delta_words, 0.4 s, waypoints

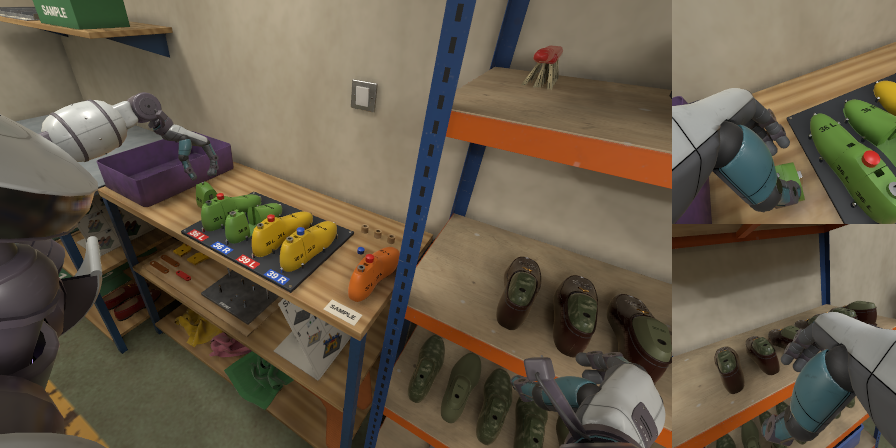R 325 432 273, 2 72 70, 97 -19 17, 80, tips 21 8 153, 30 108 155, 6 108 154. L -431 528 1053, 21 92 -32, -63 -12 -77, 49, tips 21 -24 153, 30 -93 155, 6 -93 154. Base. Camera 1514, 2 57 82, 100 -4 0

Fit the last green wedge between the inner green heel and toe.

R right 0 open 1t500500500i500500500m500500500 L left 5 down 16 away 5 ccw 1 open 18t500510500i500492500m500492500 B500500500
